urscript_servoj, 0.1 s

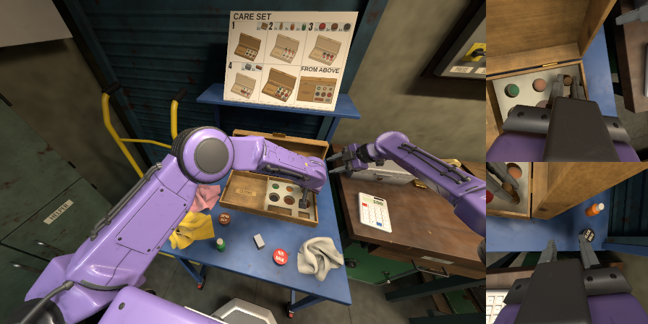R joints 100 34 65 54 -24 -68 -87, 705 -212 921, 27 51 -82, 87 24 44, 45. L joints 120 -15 42 72 -55 -42 71, 593 -116 878, 47 -16 -87, -32 -95 0, 17. Torso joints 691. Base. Camera 129 22 1411, 69 20 -69, 27 -96 0
servoj([1.7507, 0.5900, 1.1413, 0.9407, -0.4248, -1.1782, -1.5223]) # right
rq_move(132) # right
servoj([2.0932, -0.2683, 0.7281, 1.2618, -0.9669, -0.7315, 1.2360]) # left
rq_move(210) # left
set_torso([0.691])
set_base([0.000, 0.000, 0.0000])

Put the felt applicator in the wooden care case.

servoj([1.7514, 0.5910, 1.1411, 0.9421, -0.4250, -1.1779, -1.5220]) # right
servoj([2.0733, -0.2603, 0.7365, 1.2638, -1.0080, -0.7340, 1.2597]) # left
rq_move(223) # left
